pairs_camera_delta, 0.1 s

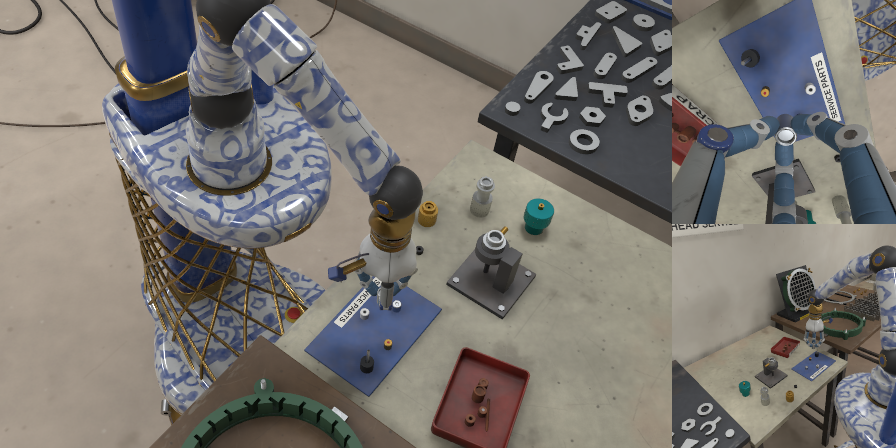R 77 112 1296, -2 62 79, 2 -79 62, 14, tips 0 -13 146, 14 8 146, -13 8 146. Base. Camera 1213, 2 -62 -78

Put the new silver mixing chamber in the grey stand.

position x=+42 y=-31 z=+4 rotation rx=+0.0 ry=-0.3 rz=-0.4 grip=-14 thumb thumb_x=+0 thumb_y=+13 thumb_z=-7 index index_x=-18 index_y=-10 index_z=-11 middle middle_x=+16 middle_y=-10 middle_z=-10 | base forward=+0 left=+0 turn_left=+0.0
